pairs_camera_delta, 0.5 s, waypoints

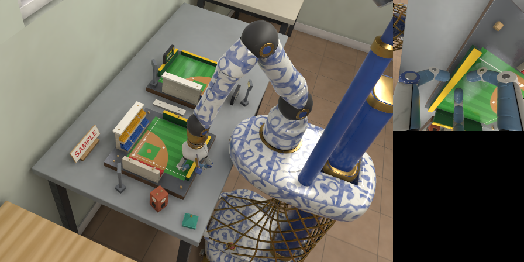R -14 122 1333, -8 57 82, -92 -35 16, 34, tips 0 -26 133, 21 13 132, -21 13 133. Base. Camera 1934, 12 -66 -74

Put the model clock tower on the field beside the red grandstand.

position x=-44 y=+2 z=-105 rotation rx=-2.3 ry=-7.3 rz=-7.8 grip=+30 thumb thumb_x=+0 thumb_y=-16 thumb_z=+10 index index_x=+13 index_y=+7 index_z=+9 middle middle_x=-13 middle_y=+7 middle_z=+9 | base forward=+0 left=+0 turn_left=+0.0
